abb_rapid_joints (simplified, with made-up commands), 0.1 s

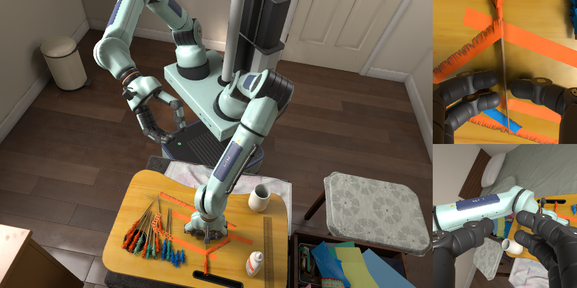R joints -40 46 5 68 30 62 46, 494 387 666, -18 88 -43, 63 -23 -74, 29, tips 0 -27 177, 15 25 178, -15 25 178. L joints 42 29 7 100 -42 50 116, 482 571 253, 0 0 -100, 83 -56 0, 13, tips 0 19 159, 15 -17 160, -15 -17 160. Torso joints 366. Camera 756 863 1325, -41 -45 -79, -81 58 9
T_ROB_R: MoveAbsJ [-39.7,46.4,4.8,67.8,30.1,61.7,46.2], v10, fine, tool0;
T_ROB_R: g_MoveTo 28.7;
T_ROB_R: Set_thumb [0.0,-26.5,176.8];
T_ROB_R: Set_index [15.2,24.7,178.3];
T_ROB_R: Set_middle [-15.2,24.7,178.3];
T_ROB_L: MoveAbsJ [41.9,28.6,6.8,100.0,-41.9,49.9,116.4], v10, fine, tool0;
T_ROB_L: g_MoveTo 13.0;
T_ROB_L: Set_thumb [0.0,18.6,158.7];
T_ROB_L: Set_index [15.2,-17.2,160.0];
T_ROB_L: Set_middle [-15.2,-16.8,160.1];
Set_torso [365.7];

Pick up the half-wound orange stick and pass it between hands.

T_ROB_R: g_MoveTo 28.2;
T_ROB_R: Set_thumb [0.0,-27.1,176.5];
T_ROB_R: Set_index [15.2,24.2,177.7];
T_ROB_R: Set_middle [-15.2,24.2,177.7];
T_ROB_L: MoveAbsJ [41.9,28.4,6.8,100.2,-42.0,49.7,116.6], v10, fine, tool0;
T_ROB_L: g_MoveTo 10.6;
T_ROB_L: Set_thumb [0.0,16.6,158.7];
T_ROB_L: Set_index [15.2,-15.2,160.0];
T_ROB_L: Set_middle [-15.2,-14.8,160.1];
